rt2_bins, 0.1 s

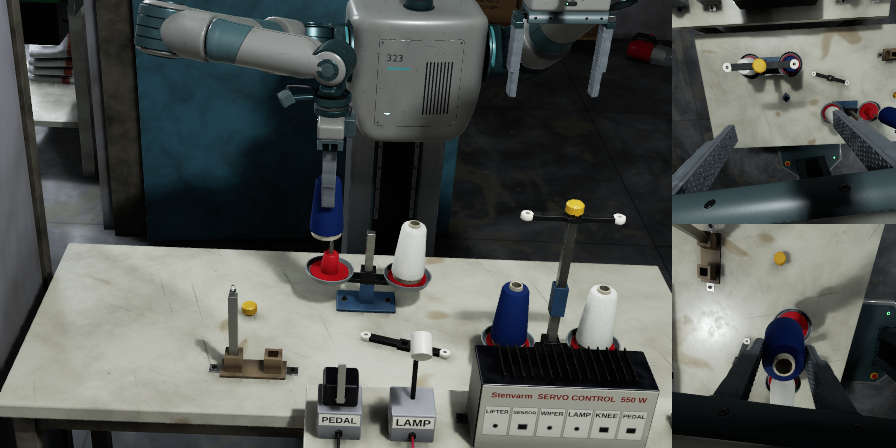R 508 -229 262, 1 0 -100, -99 10 -1, 53. L 657 122 538, 0 0 -100, 0 -100 0, 128. Base. Camera 2170 -398 1169, -86 10 -50, 9 100 4

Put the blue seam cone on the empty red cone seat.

0 127 129 123 128 128 128 160 128 128 128 128 128 128 0 128 128 128
